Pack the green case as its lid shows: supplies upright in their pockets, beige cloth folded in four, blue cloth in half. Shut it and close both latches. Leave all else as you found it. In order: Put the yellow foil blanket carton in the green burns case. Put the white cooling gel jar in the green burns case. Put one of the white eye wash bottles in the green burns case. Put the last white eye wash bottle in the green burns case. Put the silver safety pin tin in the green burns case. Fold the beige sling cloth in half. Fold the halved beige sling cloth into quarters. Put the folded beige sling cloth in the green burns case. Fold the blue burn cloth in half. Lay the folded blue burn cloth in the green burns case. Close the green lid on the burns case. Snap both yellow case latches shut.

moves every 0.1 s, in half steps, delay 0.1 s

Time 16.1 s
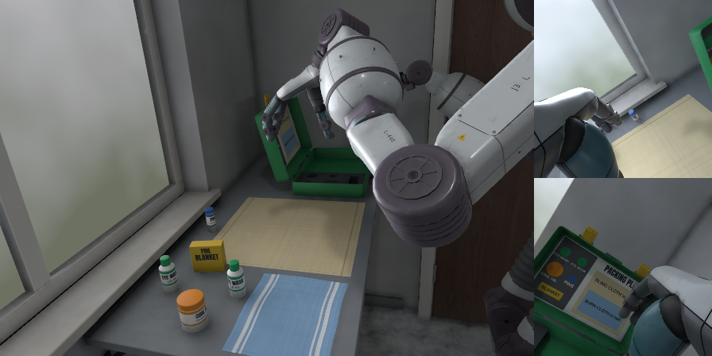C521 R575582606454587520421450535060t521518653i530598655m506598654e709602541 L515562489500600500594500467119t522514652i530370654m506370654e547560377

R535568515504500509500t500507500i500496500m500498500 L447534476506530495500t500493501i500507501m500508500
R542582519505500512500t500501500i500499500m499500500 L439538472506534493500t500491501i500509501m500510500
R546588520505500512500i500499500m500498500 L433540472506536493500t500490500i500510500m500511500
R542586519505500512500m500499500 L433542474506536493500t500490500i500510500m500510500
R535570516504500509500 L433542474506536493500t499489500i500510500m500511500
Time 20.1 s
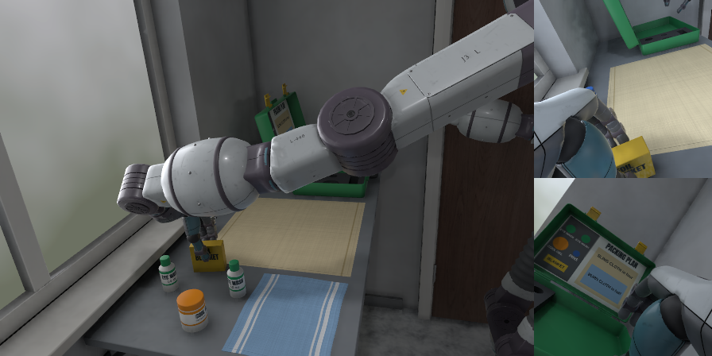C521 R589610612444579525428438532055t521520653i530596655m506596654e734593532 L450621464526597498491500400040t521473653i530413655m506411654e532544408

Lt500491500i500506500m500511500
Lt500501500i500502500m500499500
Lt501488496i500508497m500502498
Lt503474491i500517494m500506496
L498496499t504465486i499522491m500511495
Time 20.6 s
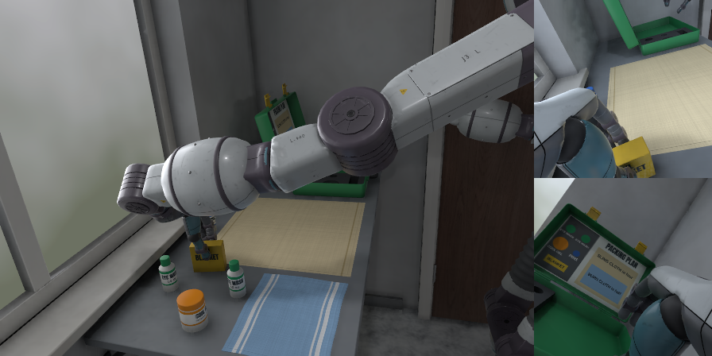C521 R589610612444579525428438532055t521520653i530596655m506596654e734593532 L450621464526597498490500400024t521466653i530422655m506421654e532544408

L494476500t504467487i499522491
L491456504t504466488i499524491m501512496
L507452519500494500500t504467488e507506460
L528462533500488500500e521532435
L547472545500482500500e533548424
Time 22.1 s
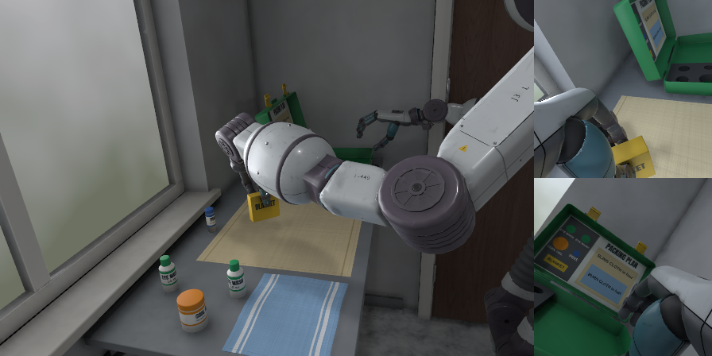C521 R589610612444579525428438532055t521520653i530596655m506596654e734593532 L489606500524597509538499407021t521464653i529422655m506422654e551566380

L581490572502474501500
L581490572500474500500
L584492570501472498500
L583490572500472500500
L583490572500474500500
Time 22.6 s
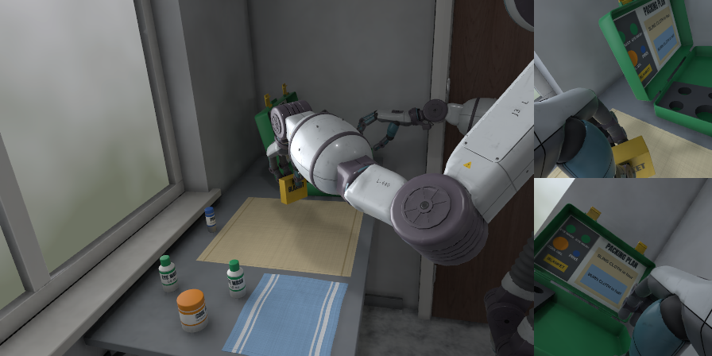C521 R589610612444579525428438532055t521520653i530596655m506596654e734593532 L509604518521597515557500418021t521464653i529422655m506422654e558576386

L581490572500474500500e526536560
L581492572499474502500
L583490572499474502500
L585490573500474500500
L583490572498474499500
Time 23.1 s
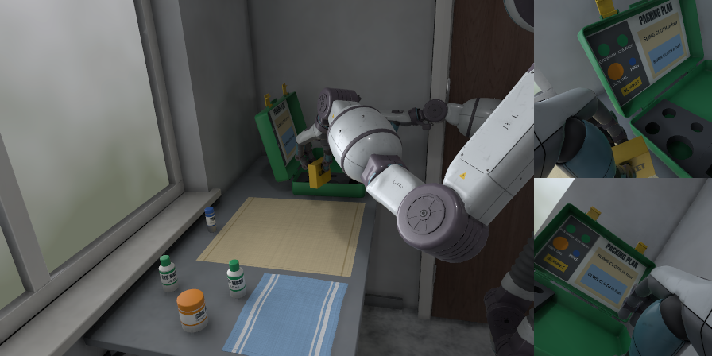C521 R589610612444579525428439532055t521520653i530596655m506596654e734593532 L531602537517596520576500435021t521464653i529422655m506422654e567586403

L583492572498474501500e542526592
L583492572498474501500e543520594
L583492572498474501500e548516598
L575502564498476501500e550514586
L557528548498482501500e544514555
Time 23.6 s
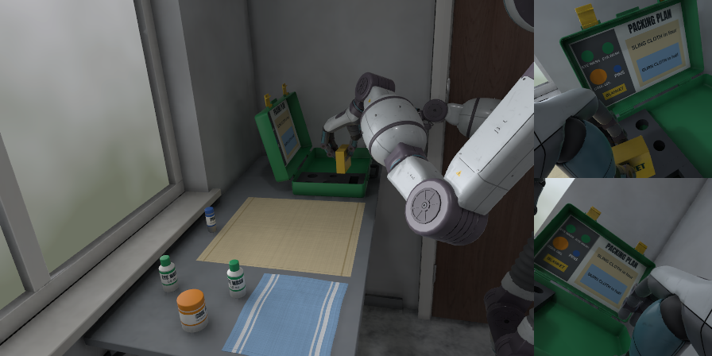C521 R589610612444579525428439532055t521520653i530596655m506596654e734593532 L555599558511596524591500459021t521464653i529422655m506422654e579593427

L533548529500490500500e535514523
L514552510500496500500e521512498
L504540501
hold
L500504500
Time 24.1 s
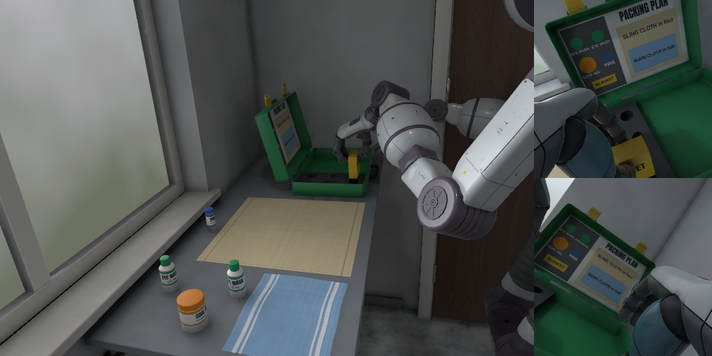C521 R589610612444579525428439532055t521520653i530596655m506596654e734593532 L563608565508597524595500468021t521464653i529422655m506422654e587596433

hold
hold
L501502498501500502500
L502506499502500507500
L504508499504500509500
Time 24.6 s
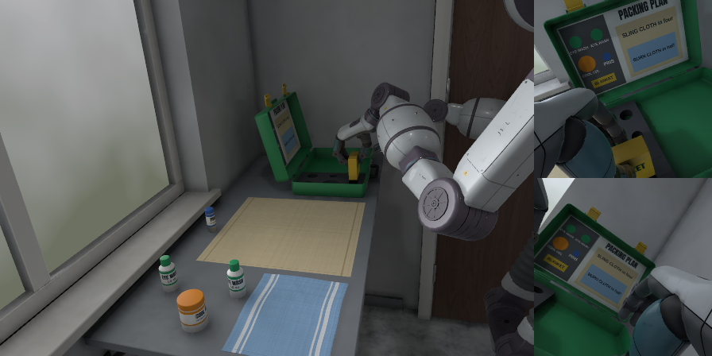C521 R589610612444579525428438532055t521520653i530596655m506596654e734593532 L563609565508597525595501468021t521464653i529422655m506422654e588596433

L504510499504500507500
L502510499
L500510500
L500510500
L500510500
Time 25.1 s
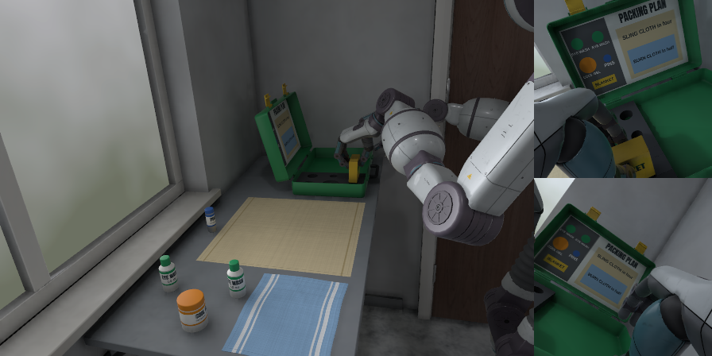C521 R589610612444579525428438532055t521520653i530596655m506596654e734593532 L564612565503596527594506468021t521464653i529422655m506422654e589598430

L500510500
L500510500
L500512500
L500512500
L500510500
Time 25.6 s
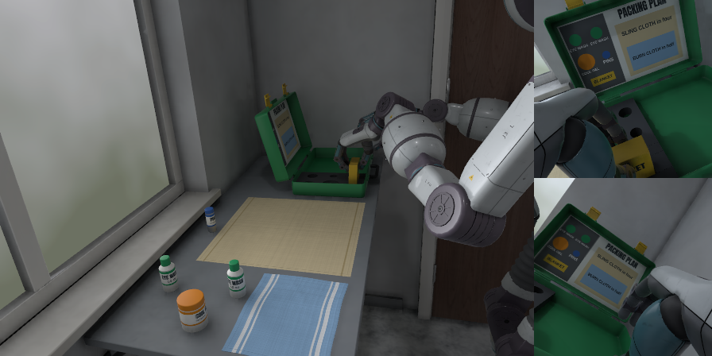C521 R589610612444579525428438532055t521520653i530596655m506596654e734593532 L564614565503596527594506468021t521464653i529422655m506422654e590598430

L502510501
L502510501t503467488m500512495
L501512498
L501512498
L502512501e497498497
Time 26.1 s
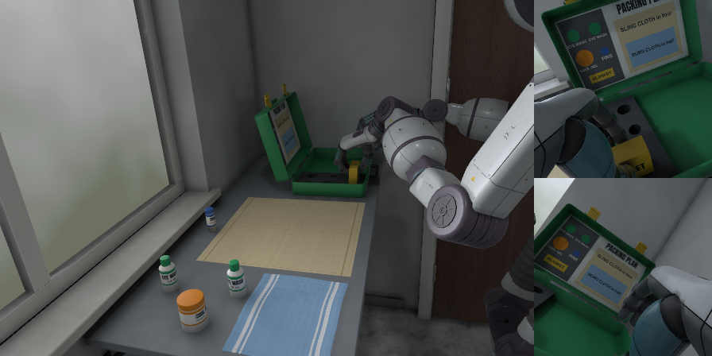C521 R589610612444579525428438532055t521520653i530596655m506596654e734593532 L564618565503596527594506468021t521464653i529422655m505422654e591599429

L502510501
L501510498
L501512498
L502512499
L502510499
